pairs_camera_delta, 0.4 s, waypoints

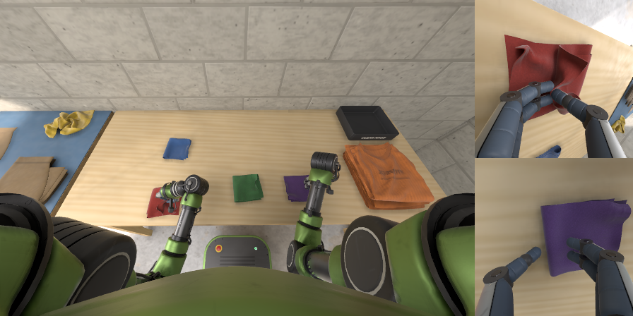R 374 136 778, -7 53 84, -100 -3 -7, 39, tips 0 -28 145, 12 28 146, -12 28 146. L -333 192 747, -51 44 74, -86 -21 -47, 0, tips 0 5 141, 12 -8 145, -12 -8 144. Base. Head 0 58. Camera 772, 0 -53 -85

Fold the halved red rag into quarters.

R: position x=+0 y=+0 z=+0 grip=+1 thumb thumb_x=+0 thumb_y=+0 thumb_z=+0 index index_x=+0 index_y=-1 index_z=-1 middle middle_x=+0 middle_y=+0 middle_z=+0 | L: position x=+3 y=+1 z=+2 rotation rx=+0.2 ry=-2.4 rz=+0.9 thumb thumb_x=+0 thumb_y=-15 thumb_z=-8 index index_x=+0 index_y=+15 index_z=-7 middle middle_x=+0 middle_y=+13 middle_z=-6 | base forward=+0 left=+0 turn_left=+0.0
